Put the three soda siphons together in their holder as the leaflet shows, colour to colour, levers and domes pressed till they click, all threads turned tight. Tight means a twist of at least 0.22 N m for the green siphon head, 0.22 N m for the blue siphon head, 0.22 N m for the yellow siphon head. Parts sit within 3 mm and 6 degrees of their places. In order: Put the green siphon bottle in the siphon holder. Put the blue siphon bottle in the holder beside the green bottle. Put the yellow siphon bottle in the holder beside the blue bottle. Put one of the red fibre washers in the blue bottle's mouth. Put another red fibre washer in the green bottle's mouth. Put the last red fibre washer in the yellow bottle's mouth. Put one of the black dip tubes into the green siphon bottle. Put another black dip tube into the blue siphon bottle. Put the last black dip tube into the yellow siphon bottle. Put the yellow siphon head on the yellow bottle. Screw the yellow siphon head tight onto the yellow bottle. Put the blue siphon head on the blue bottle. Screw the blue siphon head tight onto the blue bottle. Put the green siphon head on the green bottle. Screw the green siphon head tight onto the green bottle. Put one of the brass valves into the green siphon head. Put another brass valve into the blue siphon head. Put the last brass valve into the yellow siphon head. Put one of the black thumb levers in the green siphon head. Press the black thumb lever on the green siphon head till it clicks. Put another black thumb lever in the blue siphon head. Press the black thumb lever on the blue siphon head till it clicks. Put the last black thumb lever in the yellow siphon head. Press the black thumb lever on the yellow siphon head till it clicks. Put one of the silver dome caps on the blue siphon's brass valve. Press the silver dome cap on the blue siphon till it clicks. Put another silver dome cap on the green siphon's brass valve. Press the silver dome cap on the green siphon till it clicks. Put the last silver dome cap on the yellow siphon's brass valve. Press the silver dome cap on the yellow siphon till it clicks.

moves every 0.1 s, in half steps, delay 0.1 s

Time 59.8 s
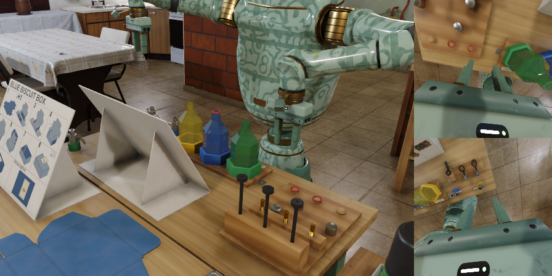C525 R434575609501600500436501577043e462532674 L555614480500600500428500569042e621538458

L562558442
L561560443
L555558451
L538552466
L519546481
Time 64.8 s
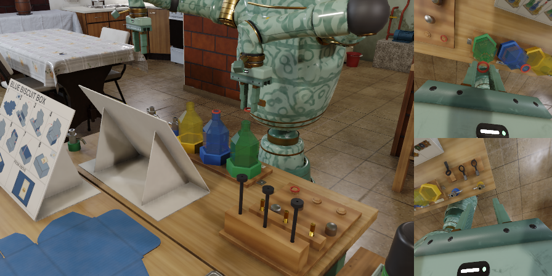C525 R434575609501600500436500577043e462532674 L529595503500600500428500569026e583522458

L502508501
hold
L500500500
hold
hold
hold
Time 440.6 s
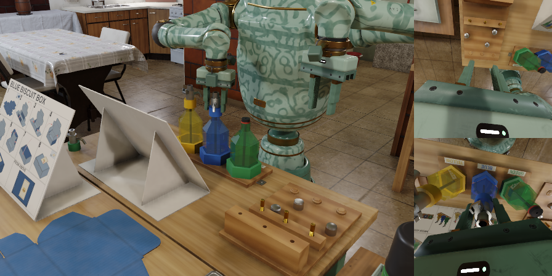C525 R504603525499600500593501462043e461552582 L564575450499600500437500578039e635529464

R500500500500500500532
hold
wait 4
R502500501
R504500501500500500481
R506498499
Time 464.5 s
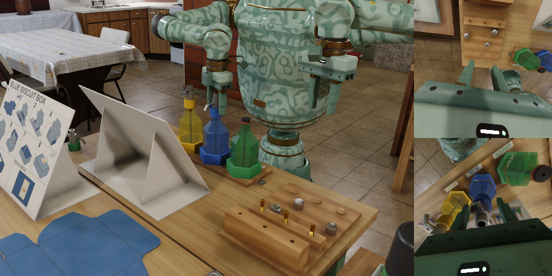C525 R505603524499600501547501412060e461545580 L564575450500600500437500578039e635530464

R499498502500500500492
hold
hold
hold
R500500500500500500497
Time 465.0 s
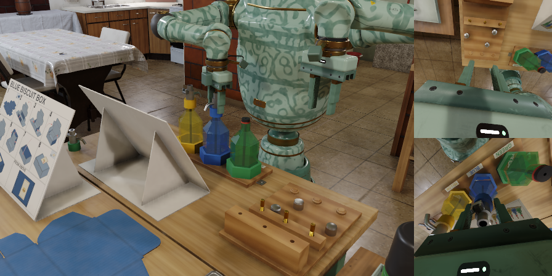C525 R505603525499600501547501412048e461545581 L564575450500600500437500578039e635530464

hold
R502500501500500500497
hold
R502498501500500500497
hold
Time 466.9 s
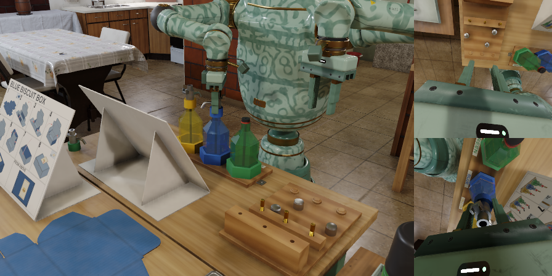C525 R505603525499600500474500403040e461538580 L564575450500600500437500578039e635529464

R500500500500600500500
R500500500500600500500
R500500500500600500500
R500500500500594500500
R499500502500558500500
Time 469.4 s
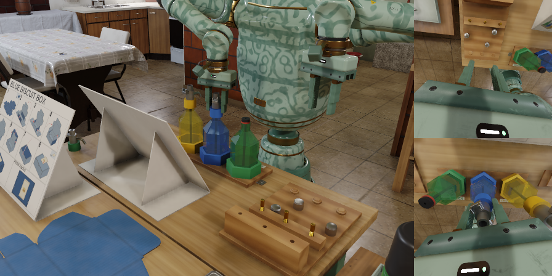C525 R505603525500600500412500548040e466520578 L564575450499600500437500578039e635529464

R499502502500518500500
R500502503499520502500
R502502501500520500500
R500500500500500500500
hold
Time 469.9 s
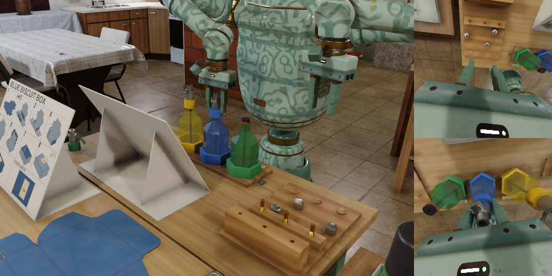C525 R505603525499600500421499561040e467518578 L564575450499600500437500578039e635529464

hold
hold
hold
R500500500500500500510
R500500500500500500505
hold
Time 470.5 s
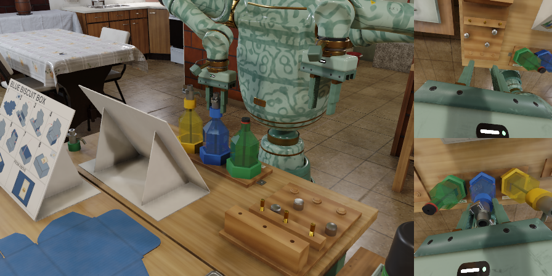C525 R505603525499600500420499560050e467518578 L564575450499600500437500578039e635529464

hold
R502498501500500500511
hold
hold
R499500502499476502500
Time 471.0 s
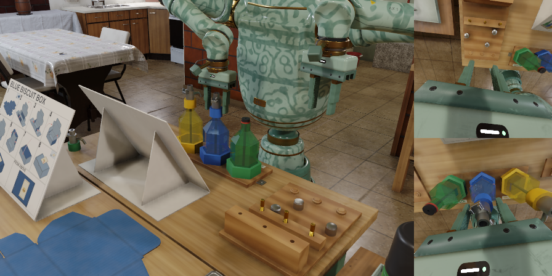C525 R505603525499600500420499560056e467518578 L564575450500600500437500578039e635529464

R499500502499438502500
R500498500500414500500
R500498500500408500500
R500498500500406500500
R502500501502406501500
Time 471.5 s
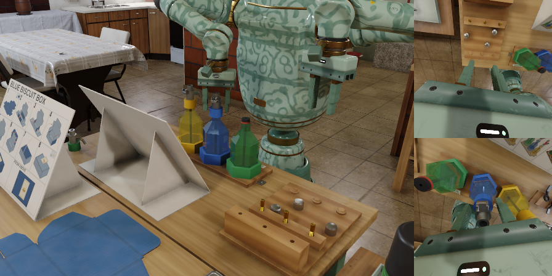C525 R505603525499600500400499508056e464524579 L564575450500600500437500578039e635529464

R500500500502430501500
R500500500500468500500
hold
R500500503499502502460
R500500503500502500460
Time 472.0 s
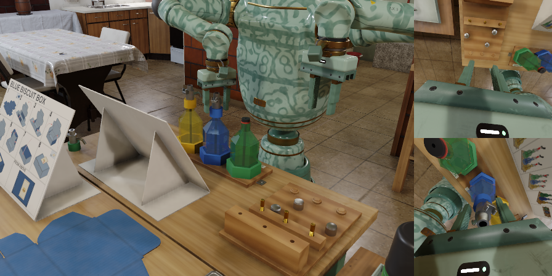C525 R505603525500600500409500459056e463529579 L564575450499600500437500578039e635529464

R500498500500500500460
hold
hold
hold
R502498501500496500500
R502498501500492500500
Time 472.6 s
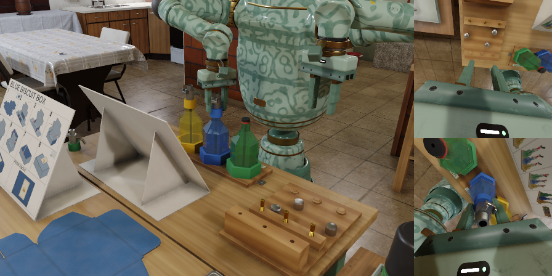C525 R505603525499600500408499460041e463529579 L564575450500600500437500578039e635529464

R502498501500492500500
R500498500500490500500
R500498500500490500500
R500498500500488500500
R500498500499488502500
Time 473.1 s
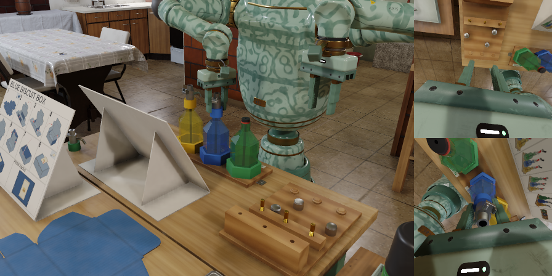C525 R505603525500600500411500455041e462529580 L564575450500600500437500578039e635529464

R500498500499488502500
R500498500499488502500
R501500498500488503500
R501500498500488503500
hold
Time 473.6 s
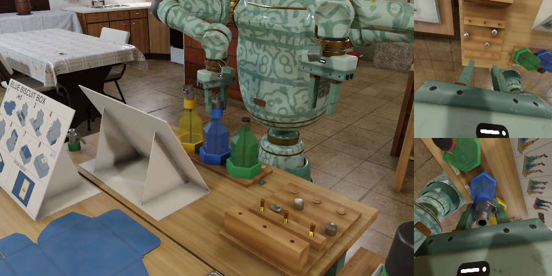C525 R505603525500600500414501449041e462530580 L564575450500600500437500578039e635529464

R501500498499490504500
R501500498499488504500
hold
hold
R501500498499490504500
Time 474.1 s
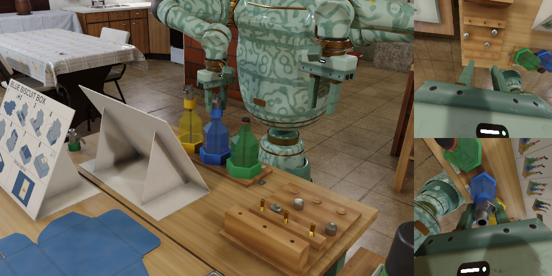C525 R505603525501600500415501447041e462530580 L564575450500600500437500578039e635529464

R501500498499488504500
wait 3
R501500498499488504500
hold
hold
R501500498499488504500
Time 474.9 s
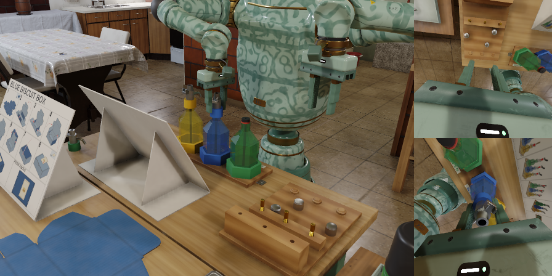C525 R505603525501600500417501445041e462531580 L564575450500600500437500578039e635529464

hold
R501500498499486504500
hold
R501500498499484504500
R501500498499484504500
R501500498499484504500
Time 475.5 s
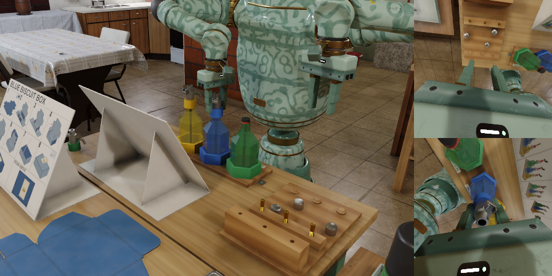C525 R505603525501600500418501443041e462531580 L564575450500600500437500578039e635529464

R501500498499484504500
hold
R501500498499484504500
hold
hold
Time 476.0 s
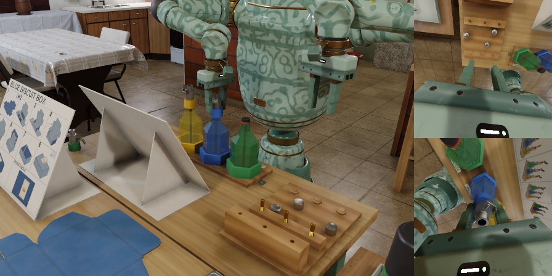C525 R505603525501600500419501442041e462531580 L564575450500600500437500578039e635529464

R501500498499484504500
hold
hold
hold
R501500498499484504500
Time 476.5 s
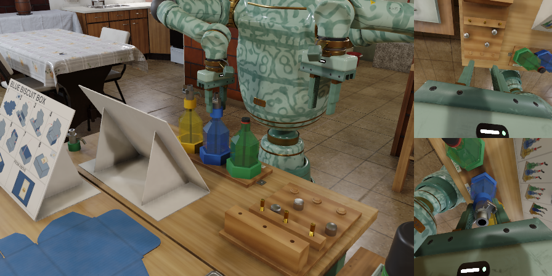C525 R505603525501600500420501440041e461531580 L564575450500600500437500578039e635529464

hold
R501500498499484504500
R501500498499482504500
hold
hold
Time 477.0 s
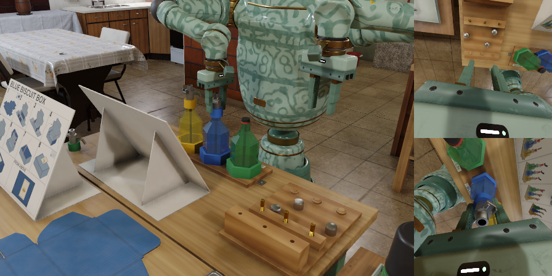C525 R505603525501600500421501439041e461532581 L564575450500600500437500578039e635529464

R501500498499484504500
hold
R501500498499484504500
hold
R501500498499484504500
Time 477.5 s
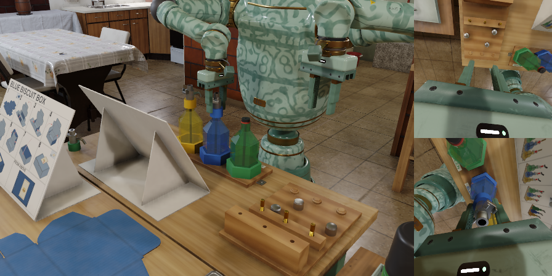C525 R505603525501600500422501437041e461532581 L564575450500600500437500578039e635529464

R501500498499482504500
R501500498499480504500
R501498498499478504500
R501498498499476504500
R501498498499474504500
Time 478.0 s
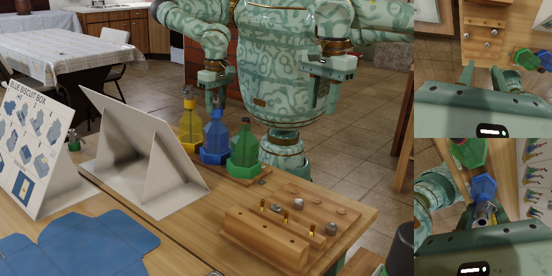C525 R505603525501600500425501433041e461532581 L564575450500600500437500578039e635529464

R501498498499474504500
R501498498499476504500
hold
R501498498499490504500
hold
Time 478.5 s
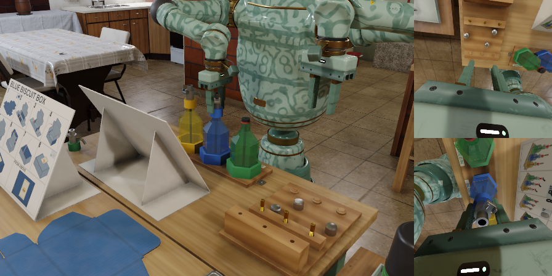C525 R504603525501600500435501424041e461534581 L564575450500600500437500578039e635529464

hold
R502500501500500500500
hold
hold
hold
R500500500500500500500
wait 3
R502500501500500500510
R502500501500500500503
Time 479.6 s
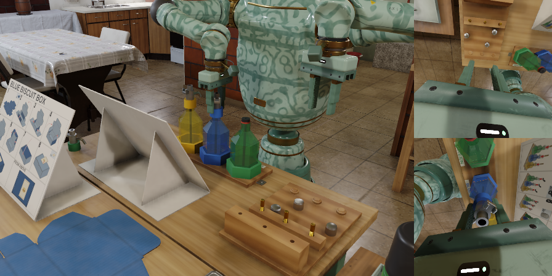C525 R504603525502600500435501424041e461534581 L564575450500600500437500578039e635529464

R500500500500500500515
R500498500
hold
hold
R499500502500506503500
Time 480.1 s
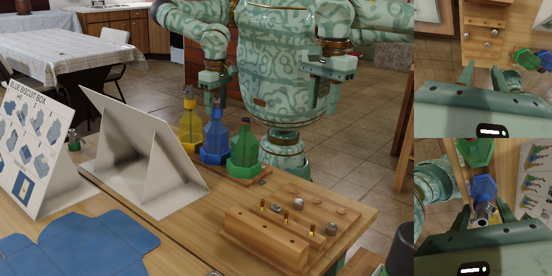C525 R505603525502600500435501424058e461534581 L564575450500600500437500578039e635529464

R500500500501536506500
R503500500499572504500
R503498500499592502500
R502498501498596499500
R500498500500596497500
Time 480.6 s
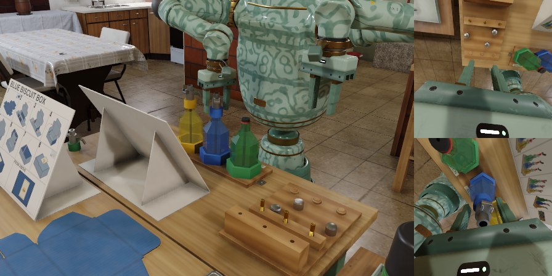C525 R505603525499600500408499460058e463528579 L564575450500600500437500578039e635529464

R502500501501586498500
R502500501500552500500
R500498500500518500500
hold
R499498502500500500490
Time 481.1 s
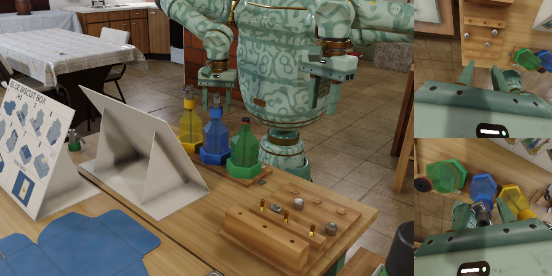C525 R505603525499600500402499518058e465522578 L564575450500600500437500578039e635529464

hold
R502500501
hold
hold
hold
R500498500500500500497
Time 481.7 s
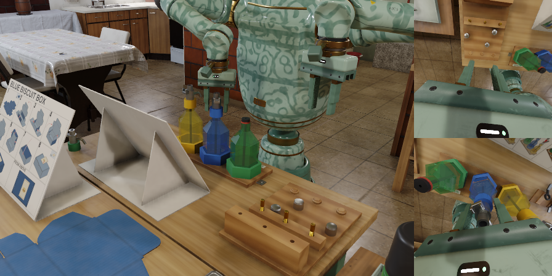C525 R505603525499600500402499518048e465522578 L564575450500600500437500578039e635529464

R500498500500500500496
hold
R502500501500500500497
hold
R499500502500500500497
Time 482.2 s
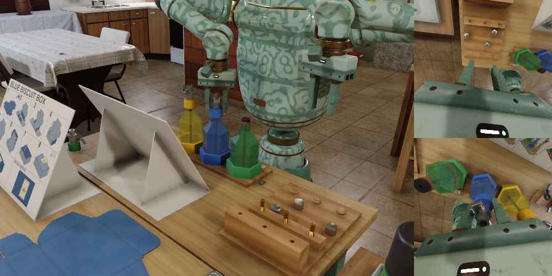C525 R505603525499600500402499518041e465522578 L564575450499600500437500578039e635529464

hold
hold
R500500500500500500496
R500500500500500500509
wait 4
R499500502500496500490
R499500502500492500500
R500500503500488500500
R500500503499484502500
R502500501500482500500
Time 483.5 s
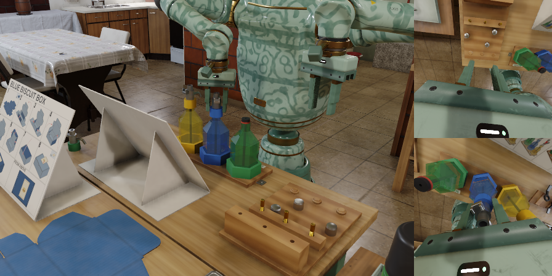C525 R505603525499600500401499517041e465522579 L564575450499600500437500578039e635529464

R499498502500482500500
R499498502500482500500
R499498502500476500500
R500498500500446500500
R500498500500412500500
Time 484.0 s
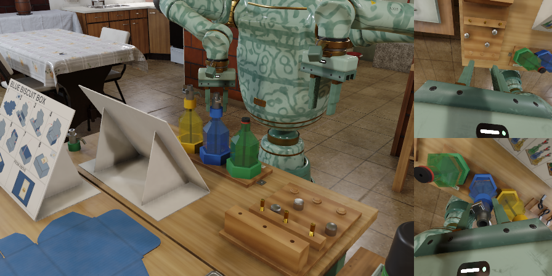C525 R505603525500600500400500499041e464524579 L564575450499600500437500578039e635529464

R499498502499398502500
R499498502499396502500
R500498500500396503500
R500498500500394503500
R500498500500394500500
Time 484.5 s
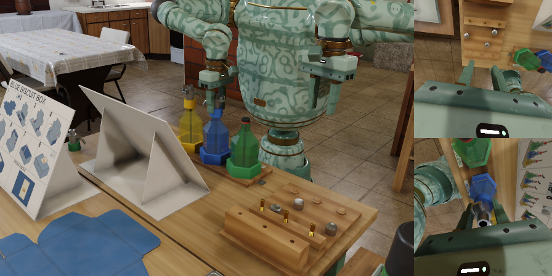C525 R505603525499600500439500421041e462533580 L564575450499600500437500578039e635529464

R500498500500394500500
R502498501499396502500
R502498501499394502500e499540504
R500498500500394500500
R499498502500400500500
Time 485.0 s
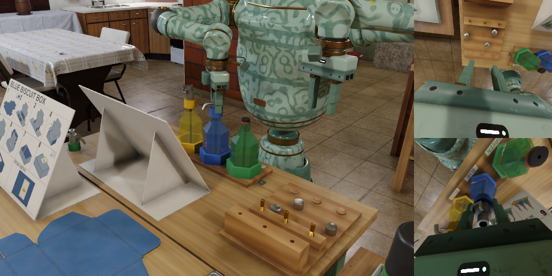C525 R505603525499600500533500405040e461543581 L564575450499600500437500578039e635529464

R499498502499438502500
R500498500499478502500
hold
hold
R499498502500500500510
